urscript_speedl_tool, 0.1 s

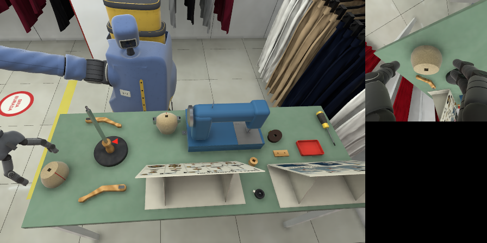R -561 799 333, 39 91 -16, 40 -1 92, 128, tips 0 -76 177, 15 74 178, -15 74 178. Base. Camera 904, 2 82 57, 100 -3 0

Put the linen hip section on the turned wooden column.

speedl(in_tool([0.001, 0.002, 0.101, 0.00, 0.00, 0.00]), a=5)
rq_move(40)
set_thumb([0.000, 0.000, 0.000])
set_index([0.000, 0.000, 0.000])
set_middle([0.000, 0.000, 0.000])
set_base([0.000, 0.000, 0.00])
